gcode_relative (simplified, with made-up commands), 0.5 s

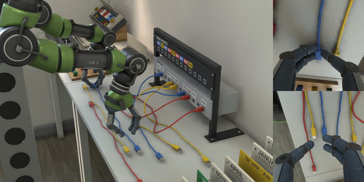R 219 -213 886, 18 -2 -98, 98 0 18, 18, tips 0 -18 145, 12 17 147, -12 17 147. L 255 322 821, 4 10 -99, -100 0 -4, 8, tips 0 13 144, 12 -11 146, -12 -12 146. Base. Camera -114 -1194 1527, 32 84 -43, 93 -37 -3

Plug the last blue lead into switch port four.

T1 G91 G1 X0.0 Y0.0 Z0.0 A0.0 B0.0 C0.0 S18.3
T2 G91 G1 X19.2 Y-40.8 Z44.2 A0.4 B-1.5 C-16.5 S0.0
T2 M100 (thumb) 0.0 -0.5 -1.2
T2 M100 (index) 0.0 2.0 -1.4
T2 M100 (middle) 0.0 1.5 -0.2
